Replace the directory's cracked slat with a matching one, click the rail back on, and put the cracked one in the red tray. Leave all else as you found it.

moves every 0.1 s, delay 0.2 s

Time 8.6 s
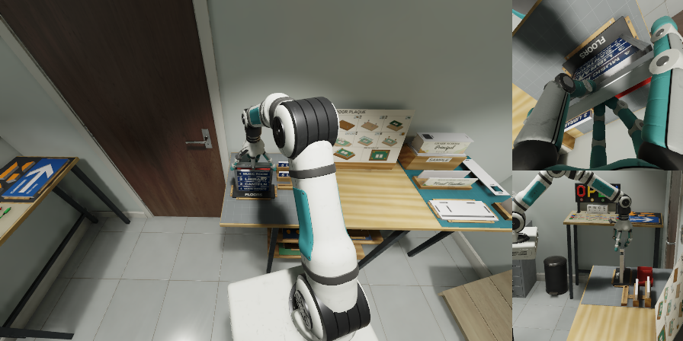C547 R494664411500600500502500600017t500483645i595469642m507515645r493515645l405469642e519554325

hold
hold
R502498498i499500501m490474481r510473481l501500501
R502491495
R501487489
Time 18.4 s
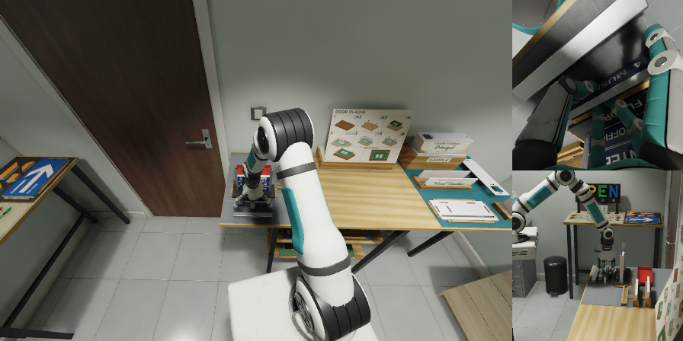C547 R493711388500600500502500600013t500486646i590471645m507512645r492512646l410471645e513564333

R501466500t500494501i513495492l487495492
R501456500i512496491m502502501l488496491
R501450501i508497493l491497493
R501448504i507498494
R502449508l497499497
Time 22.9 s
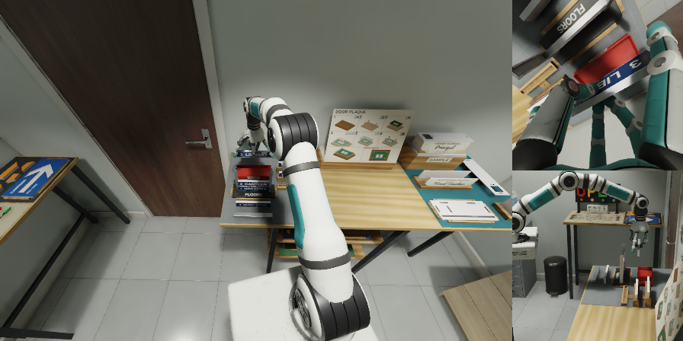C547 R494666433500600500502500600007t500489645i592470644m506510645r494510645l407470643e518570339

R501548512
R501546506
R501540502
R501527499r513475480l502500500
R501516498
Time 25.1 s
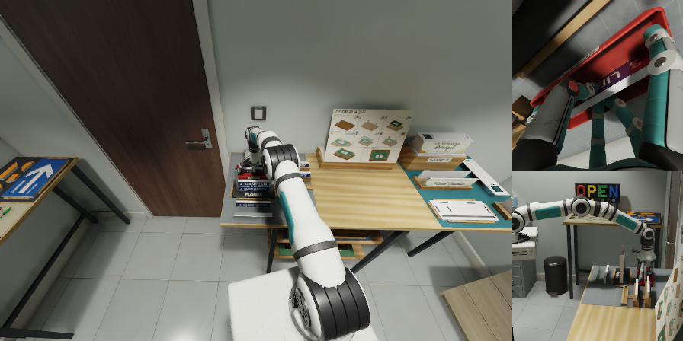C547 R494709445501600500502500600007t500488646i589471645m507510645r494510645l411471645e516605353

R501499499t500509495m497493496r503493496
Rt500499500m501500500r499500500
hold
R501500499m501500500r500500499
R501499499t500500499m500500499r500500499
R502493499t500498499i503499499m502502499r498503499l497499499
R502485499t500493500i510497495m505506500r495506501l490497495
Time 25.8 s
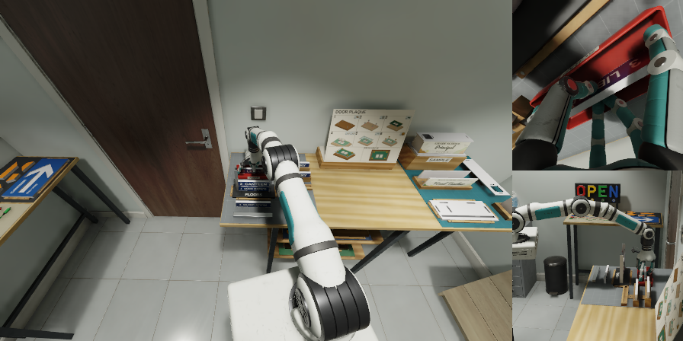C547 R494709445501600500502500600012t500486646i589471645m508511646r493511646l411471645e516605353

R502473499t500489500i513496492m508510501r492509501l487496493
R505466498t500492500i513496492m505507501r494507501l487496492
R518466499i512496491r497503501l488496491
R533472501t500500501i510497492l489497492
R546482502i507497494l492498494
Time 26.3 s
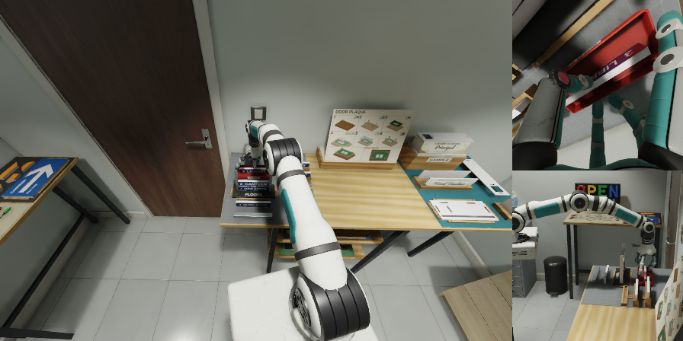C547 R495699445501600500501500600031t500476646i601467638m514519646r487519646l399467639e516598352

R553491502i505498496l495498496
R556496501
R556497501
R555496501
R554496502
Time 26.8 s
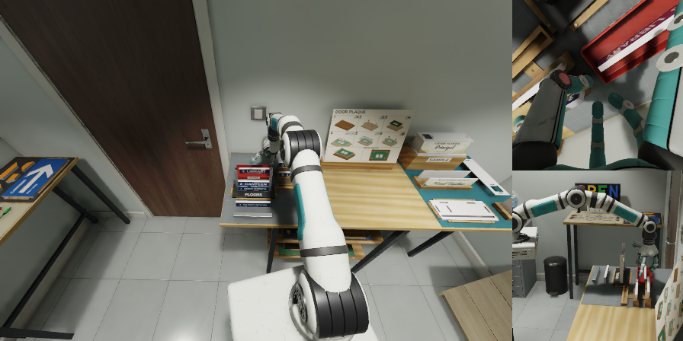C547 R522691446500600500501500600032t500476647i613463629m514520646r486519647l388463630e528590351

R550496502500501500500
R543497501
R531497500500500500500
R519498499
R508499499
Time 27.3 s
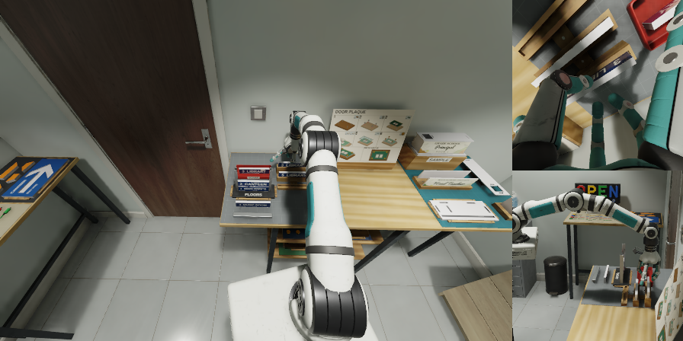C547 R548689447500600500502500600032t500476647i613463629m514520646r486519647l388463630e540590352

R502499499
hold
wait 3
R499499499
R498499499
hold
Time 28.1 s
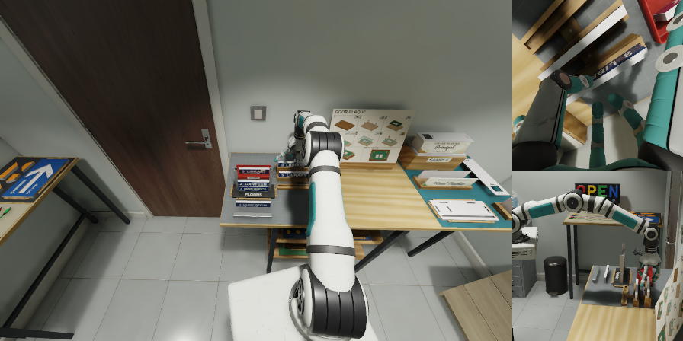C547 R551689447500600500502500600032t500476647i613463629m514520646r486519647l388463630e543591352

hold
hold
R501511498t500504500m499498501r502497500
R501523498t500506500m498497501r503495500
R500525499m497496500
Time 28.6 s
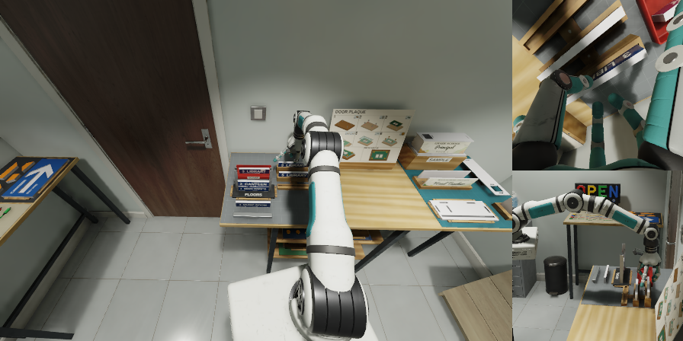C547 R551689448500600500502500600032t500476647i613463629m514520646r486519647l388463630e543591352

R500518499t500506500m496495500r504495500
R500509498t500506500m496495500r504495500
Rt500506500m497495500r504495500
R500499499t500506499m496495499r504495499
Rt500501499m496495499r501498499
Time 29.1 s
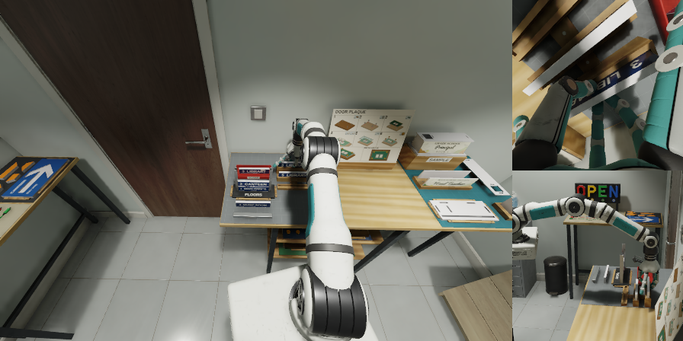C547 R551700447500600500502500600016t500485647i613463629m510514647r491513647l388463630e543596353

Rt500502499m499498500r502497499
R500497499t500515491i499501501m494490493r508488492l501501501
R500489498t500528481i496502504m488482485r514479484l504502503
R499478497t500535472i493502506m483475477r518473476l507502506
R492466493m484476478l506502505
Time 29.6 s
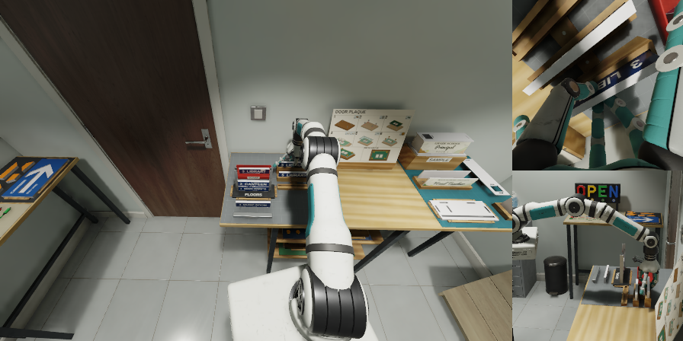C547 R551699447500600500502500600009t500488647i612464630m507511647r493510647l389464630e543596353

R482460488t500532473i494502505l506502505
R472463482i494502505l506502505
R465470477500500499500i494502505l506502504
R461474475m485476479l506502504
R461476474499500499500
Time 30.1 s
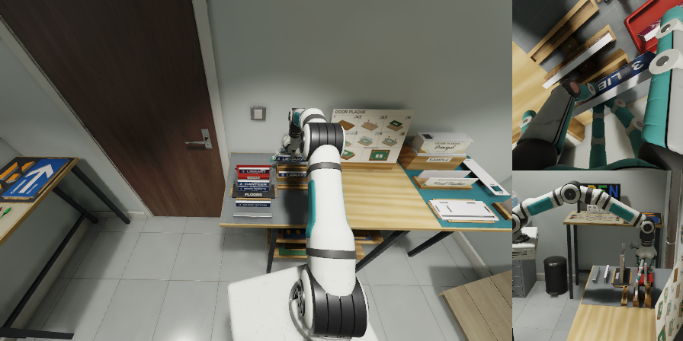C547 R542682441500600501502499600007t500489646i603466638m506510646r494510647l397467638e539581348

R462476474r516473476l505502503
R462475474
R462475474
R462475475500500499500m486475479r515473476l504501502
R462476475
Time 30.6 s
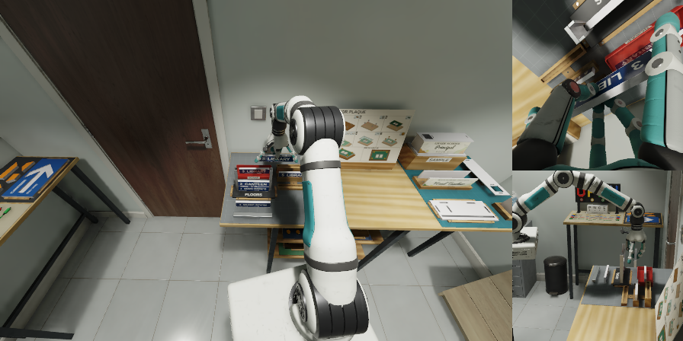C547 R520669428502600500502500600007t500489646i600467640m506510646r494510647l405469642e530564337

R462476475
R464478475499500500500l503501501
R467483477
R475497483
R485511489500500500500
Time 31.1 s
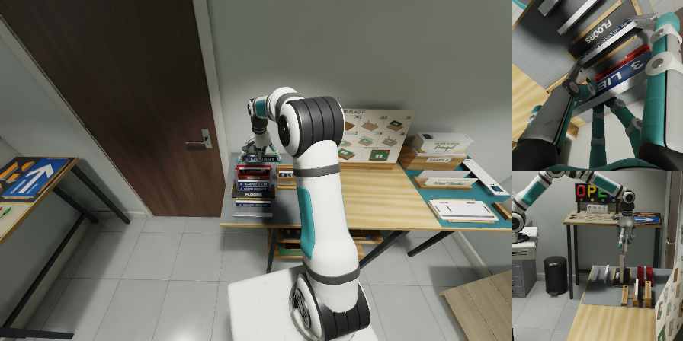C547 R500657415504600500502499600007t500489646i600467640m506510646r494510647l409470644e522553325

R494516494
R499513498t500532474r514472476l501500500
R501506499
R502501499
R502499499500500500500
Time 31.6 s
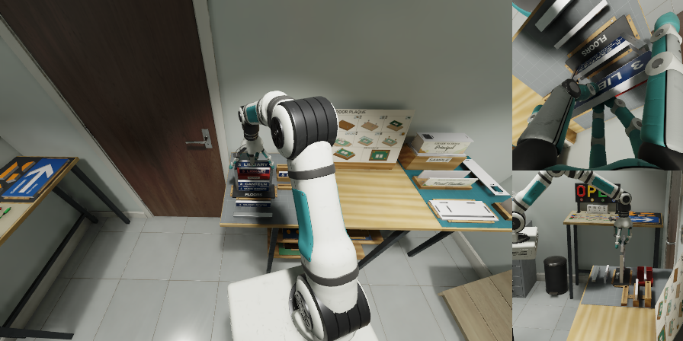C547 R493662411504600500502500600007t500489646i600467640m506510646r494510647l411471645e519553324

hold
hold
R502501499500500499500m487474478
R502503499500501497500
R501505499
R501505499
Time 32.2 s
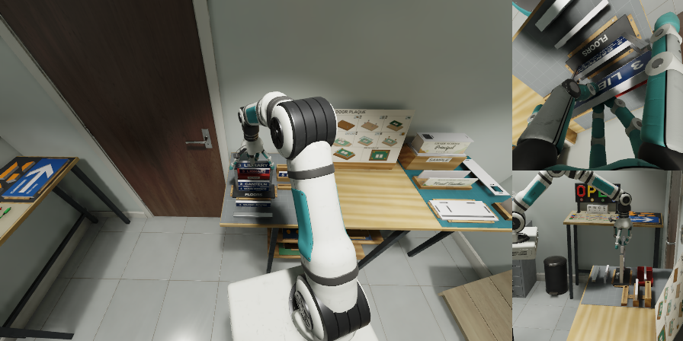C547 R494663411505600500502500600007t500489646i600467640m506510646r494510646l411471645e518553324

R501504499r513471476
R500502499
R499501499
hold
R500501499
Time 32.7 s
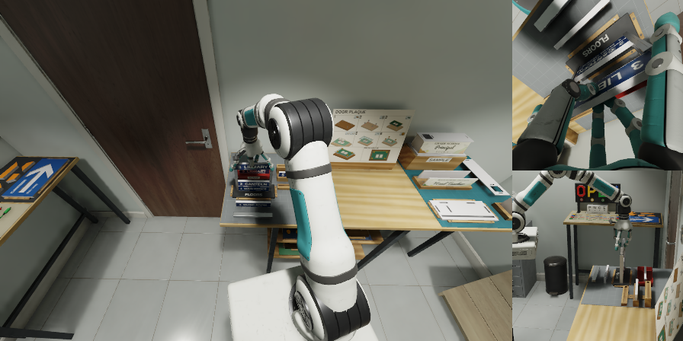C547 R493665411507600500503500600007t500489646i600467640m506510646r494510647l411471645e517555325

R500503499
R500504499
R501505499m488474479r513471476
R501506499
R501506499
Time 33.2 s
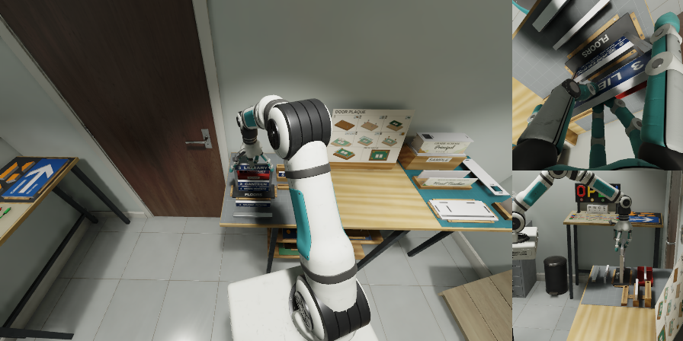C547 R493667411507600500503500600007t500489646i600467640m506510646r494510647l411471645e517555326

R501504499
R501501499
hold
hold
R501507499
R502516499499500501500
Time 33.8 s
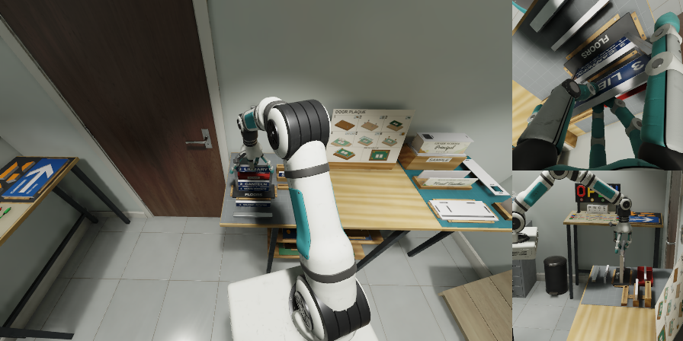C547 R493669411507600500503500600007t500489646i600467640m506510646r494510647l411471645e517556327

R502526499m489474480
R501531500
R501529499
R501522499
R502514498
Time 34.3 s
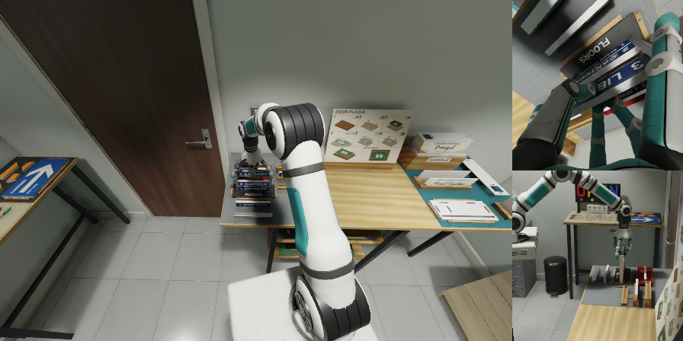C547 R494680411506600499503501600007t500489646i600467640m506510646r494510647l411471645e516560331

R502509498r512471476
R501504499
hold
hold
hold
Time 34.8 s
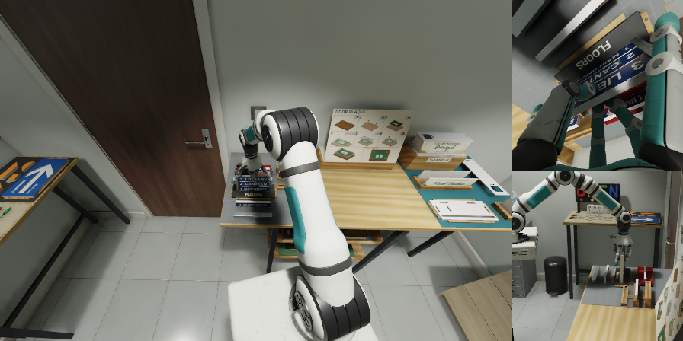C547 R494688411506600499503501600007t500489646i600467640m507510646r494510646l411471645e515564334

hold
hold
R503499500
Rm490474480r511470476
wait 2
R502500499t500518489m494487492r507485490
Rt500501500m499500500r501500500
Rt500499500m500501500r499500500
R501499499r499500500
R501490499t500500499m500500499r499500499
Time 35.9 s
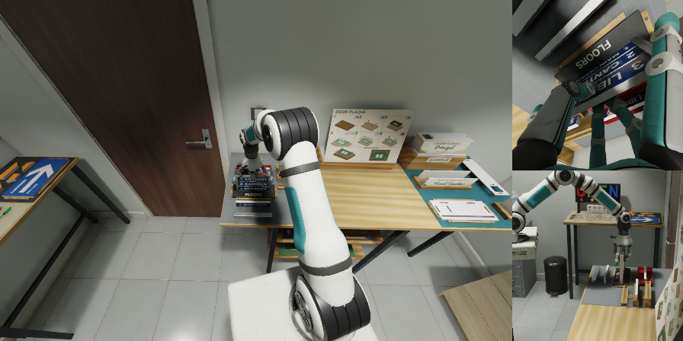C547 R494688411506600499503501600010t500487647i600467640m507511646r494511647l411471645e515564334

R501477499t500500499i501500499m501500499r499501499l498500499
R502461499t500496499i502499498m503503499r497504499l496499498
R502452498t500491499i508498494m507508500r494507499l486496493
R501456496t500489500i510497492m507509501r493508500l486495492
R501468491t500493500i509497492m505506501r495505500l484495489
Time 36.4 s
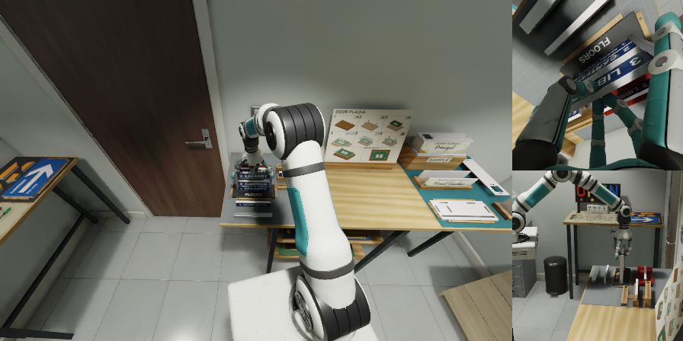C547 R494676411506600499503501600016t500484646i601467639m509513645r491514646l409470644e516560330

R501489478500499501500i506498494m502502501l489496491
R500508466500499503500l491497493
R500524461500500504500i503499498
R501534463500500504500
R501543471r500500501
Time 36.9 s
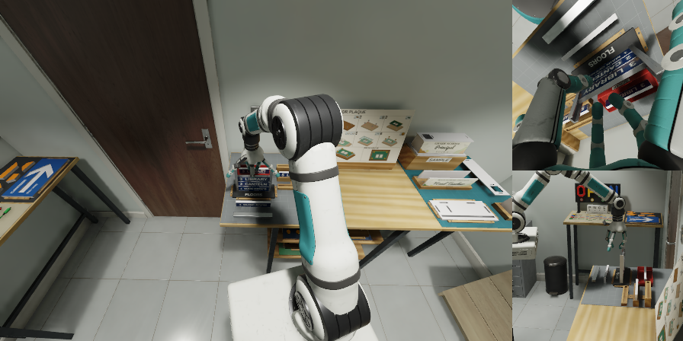C547 R494669400503600500502500600033t500475646i611464630m515520647r486520646l389464630e519550321

R501548480
R501547488
R501541494
R501529498501500501500
R502517499
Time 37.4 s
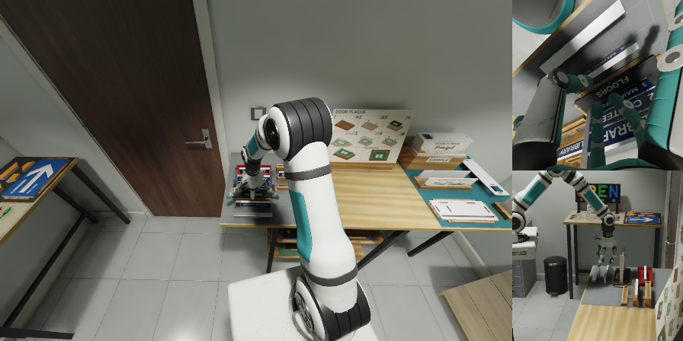C547 R494693389501600499502501600033t500475646i613463629m515520647r485520647l388463630e517553324

R502507499l500500499
hold
Rl499500499
hold
R501501499t500501501m499498500r502498500
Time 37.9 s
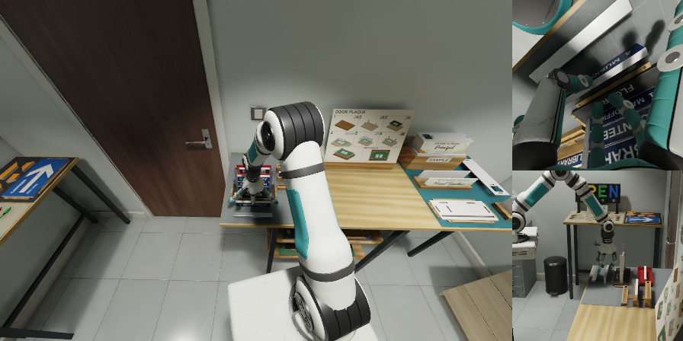C547 R494700388500600500502500600033t500475646i613464629m515520647r485520647l388464630e515558328

R501511498t500504501m497496500r504495500
R501522497t500505500m497496500
R501523498t500506500m497496500r504495500
R501518499500500500500t500506500m497496500r504495500
R501510499t500505500m497496500r504495500
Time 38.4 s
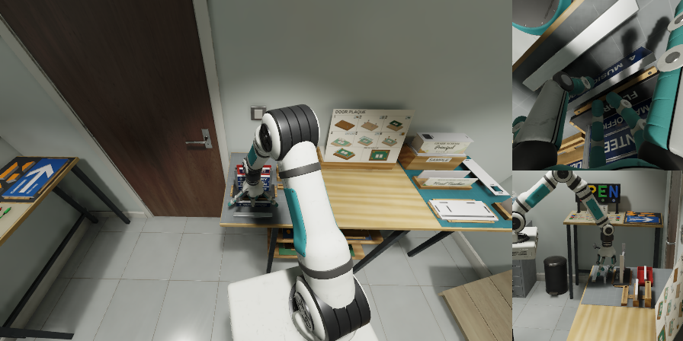C547 R493707388500600500502500600025t500479647i613464629m512517647r489516647l387463629e514561331

Rt500506499m496495499r504494499
Rt500506499m496495499r504494499
Rt500502500m497496500r501498499
Rm500499499r502497498
R501497500t500514491i498500501m493491493r508488491l503501503
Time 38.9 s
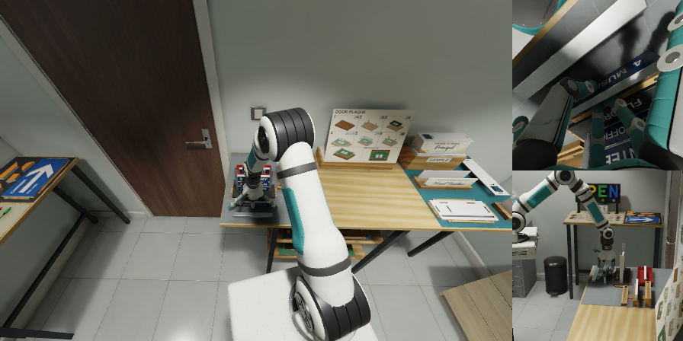C547 R493711388500600500502500600011t500486647i613464629m508511647r493511648l387463629e513564333

R501488500t500526481i496501504m487482484r515479483l506502505
R501476500t500534472i494502505m483476478r518474476l506502505
R502461500t500532474i494502505l506502505
R502450501i494502505l506502505
R501445502i494502505l506502505
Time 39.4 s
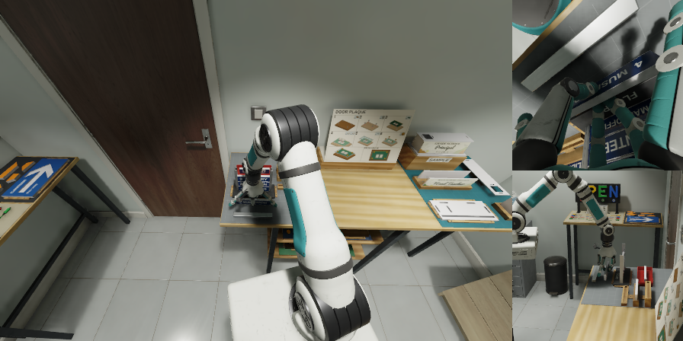C547 R493704388500600500502500600007t500488646i608465633m506510645r495509646l392465634e514561330

R501445504i494502504m485477480l506502504
R501446507i494502504l506502504
R501447510499500499500i494502504r516474477l507502504
R501449516499500498500i493502504l507502504
R502453523500500498500
